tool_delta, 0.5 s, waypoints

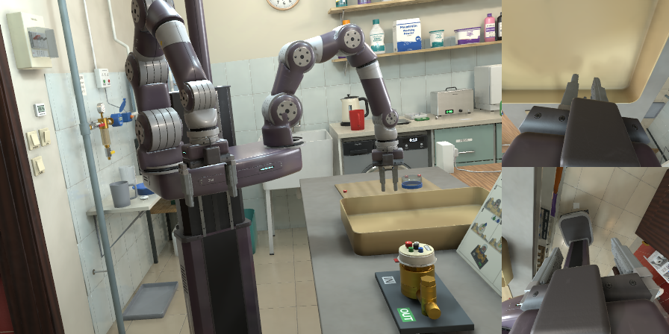R -118 261 1022, 0 100 0, -89 0 -45, 94. L 404 410 1470, 0 100 -2, -97 0 26, 27. Base. Camera 1394, -2 20 98, 99 11 0

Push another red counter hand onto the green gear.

R500500500500500500500 L362563512500498424500 B500500500
